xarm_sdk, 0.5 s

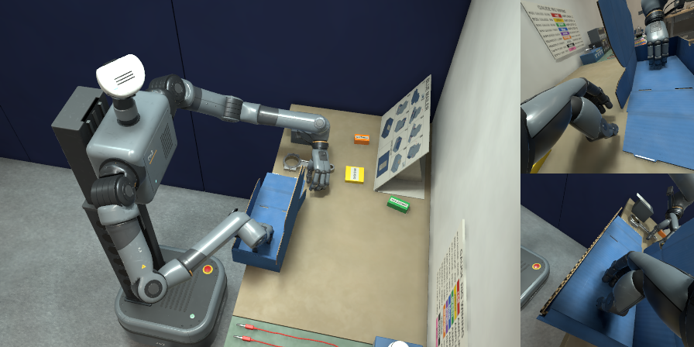R 443 -43 821, -1 -9 -100, 9 99 -9, 31, tips 17 23 123, 26 70 125, 6 71 125, -15 71 121. L 582 258 839, -20 -37 -91, -51 83 -22, 31, tips 17 -23 124, 26 -71 125, 6 -71 124, -15 -71 121. Base. Camera 709 -998 2406, -16 62 -77, 97 23 -2
right.set_servo_cartesian([442.6, -42.8, 821.1, -174.9, 0.0, 174.9])
right.set_gripper_position(279)
right.move_thumb(17.3, 22.7, 123.4)
right.move_index(25.7, 70.4, 124.7)
right.move_middle(5.6, 71.0, 124.6)
right.move_ring(-14.8, 71.2, 120.8)
left.set_servo_cartesian([582.4, 257.6, 839.2, -166.1, -20.9, -153.8])
left.set_gripper_position(277)
left.move_thumb(17.0, -22.9, 123.9)
left.move_index(25.7, -70.6, 124.9)
left.move_middle(5.6, -70.8, 124.3)
left.move_ring(-14.7, -71.1, 120.9)
base.move(0.0, 0.0, 0.0)

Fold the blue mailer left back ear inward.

right.set_servo_cartesian([434.4, -44.2, 812.0, -173.9, 0.1, 174.7])
right.set_gripper_position(334)
right.move_thumb(17.1, 22.4, 123.6)
right.move_index(26.6, 82.0, 125.7)
right.move_middle(5.6, 70.8, 124.9)
right.move_ring(-15.2, 71.1, 120.8)
left.set_servo_cartesian([572.2, 225.6, 831.6, -166.2, -21.3, -156.3])
left.set_gripper_position(275)
left.move_thumb(17.2, -22.7, 123.1)
left.move_index(25.7, -69.8, 124.8)
left.move_middle(5.6, -71.0, 124.3)
left.move_ring(-15.2, -71.0, 121.0)
base.move(0.1, 0.0, 0.0)
